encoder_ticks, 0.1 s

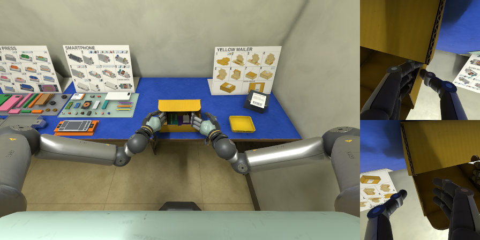R joints 64 45 -123 121 63 -46 -35, 571 -105 115, 93 28 -25, -25 96 14, 55, tips 0 -38 145, 23 35 147, 0 35 147, -23 36 147. L joints 64 44 -120 116 58 -46 -29, 598 105 107, 93 -27 -25, 24 96 -15, 0, tips 0 7 144, 23 -2 145, 0 -8 146, -23 -7 147. Torso joints 722. Base. Head 0 52. Camera 130 0 641, 61 0 -79, 0 -100 0
2777,2562,652,3421,2770,1523,1645,55,0,-38,145,23,35,147,0,35,147,-23,36,147,2781,2552,680,3364,2703,1527,1722,0,0,7,144,23,-2,145,0,-8,146,-23,-7,147,722,0,0,2048,2048,2640

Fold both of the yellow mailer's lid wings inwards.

2817,2652,665,3515,2640,1496,1673,56,0,-38,145,23,36,147,0,36,147,-23,36,147,2778,2551,679,3360,2710,1531,1722,0,0,-10,135,23,2,144,0,7,139,-23,12,137,722,0,0,2048,2049,2640
